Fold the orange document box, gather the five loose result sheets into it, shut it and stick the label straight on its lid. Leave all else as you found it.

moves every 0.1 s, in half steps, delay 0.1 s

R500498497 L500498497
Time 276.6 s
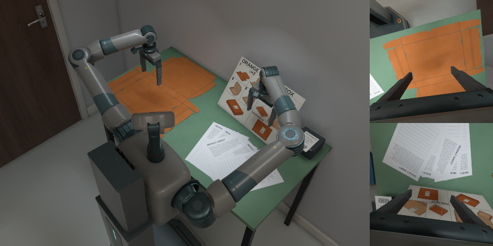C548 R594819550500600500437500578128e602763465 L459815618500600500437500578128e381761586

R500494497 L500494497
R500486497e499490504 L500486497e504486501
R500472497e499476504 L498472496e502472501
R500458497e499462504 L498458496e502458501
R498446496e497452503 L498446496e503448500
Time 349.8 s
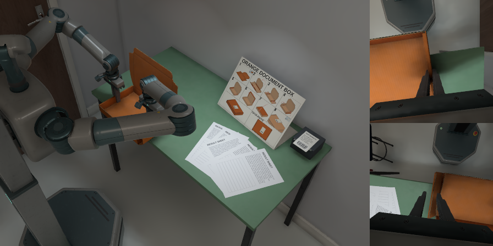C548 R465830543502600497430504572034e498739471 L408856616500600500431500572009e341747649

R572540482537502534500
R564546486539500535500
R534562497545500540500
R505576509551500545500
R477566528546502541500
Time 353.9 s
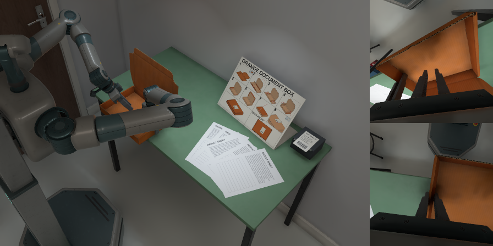C548 R465854557500600499431500572016e495747488 L434838581550586512464508593024e360747640

L585496373520534451500e585590433
L584506375519530456500e583588426
L579514386516526462500e574578424
L554512423511516475500
L524506462
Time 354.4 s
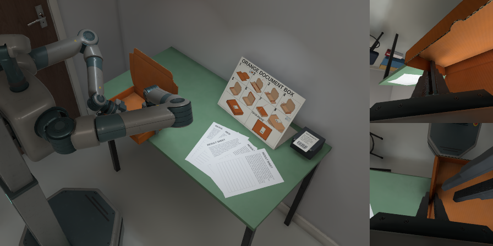C548 R465854557500600499431500572015e495748488 L452838556576564508488502599024e381765624

hold
hold
L497500503
R497498500
hold
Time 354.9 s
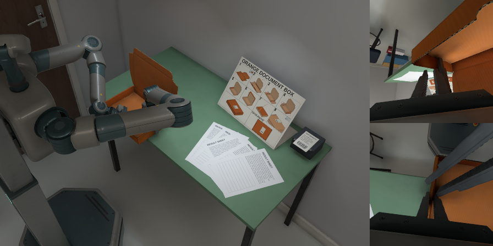C548 R465854557500600499431500572013e495748488 L457839549582557506493500600024e384768621

hold
R496498502 L497498503
hold
hold
hold
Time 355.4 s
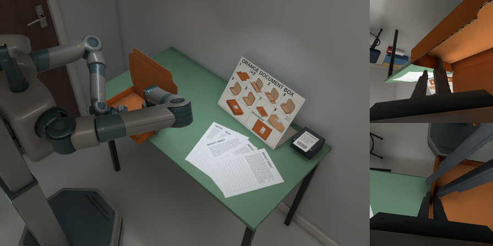C548 R464854557500600499431500572010e495748488 L457839549582558506493500600024e383768621

hold
L497500500500502500476
L497506500
L497514500
R498504499 L496522499
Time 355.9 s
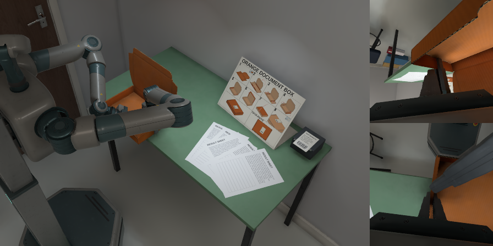C548 R464854557500600499431500572008e495748488 L457839549582558505494500600000e383768621

R500512497 L496528499
R498516496 L496538499e497528495
R499522494 L497550500e498532490
R501524496 L497552500e499526492
L497552500
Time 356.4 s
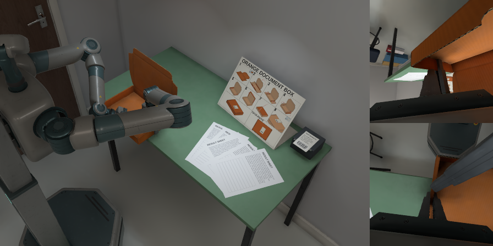C548 R465855557500600500431500572008e495749488 L457842549584554506493500600000e382773621

L497548500499500510500
hold
hold
R499516494 L498540499
R498506496 L498514499
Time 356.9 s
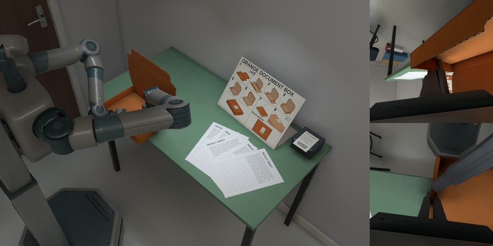C548 R465856557500600501431499572009e495750488 L457842549585552506493500600000e381775621

R497494497 L500488497e513460500
R496492499 L500482497
L498482496
hold
hold
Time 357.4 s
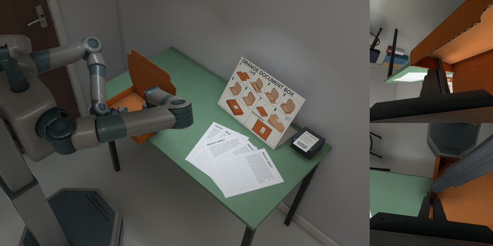C548 R465855557499600500431499572009e495749487 L457841549582557506493500600000e383770621

hold
L499498502
hold
hold
L497496500
